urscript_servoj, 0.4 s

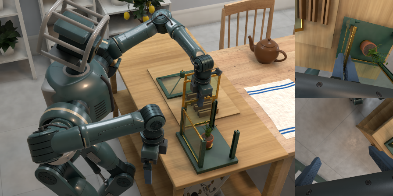R joints -13 128 31 104 -51 93 -150, 380 -330 335, 0 0 -100, 0 100 0, 110. L joints 116 34 -114 91 -69 81 81, 497 165 186, 1 0 -100, 50 -87 0, 5. Torso joints 349. Base. Camera 522 -1129 1321, -14 74 -66, 98 19 0
servoj([-0.2303, 2.2416, 0.5415, 1.8108, -0.8822, 1.6186, -2.6209]) # right
rq_move(0) # right
servoj([2.0225, 0.5867, -1.9948, 1.5938, -1.2045, 1.4081, 1.4170]) # left
rq_move(244) # left
set_torso([0.349])
set_base([0.000, 0.000, 0.0000])

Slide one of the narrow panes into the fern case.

servoj([-0.2298, 2.2407, 0.5412, 1.8113, -0.8825, 1.6188, -2.6206]) # right
servoj([1.9782, 0.5853, -2.0250, 1.6123, -1.2430, 1.3459, 1.4317]) # left
rq_move(255) # left
